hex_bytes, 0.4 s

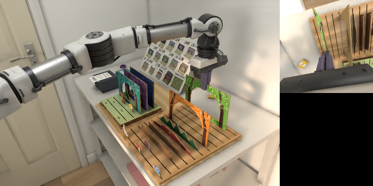R 209 399 700, 1 100 0, -86 0 -50, 2. Base. Camera 591, -5 50 86, 100 9 0

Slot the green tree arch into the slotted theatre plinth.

5699A34897FE813803FFF800800800
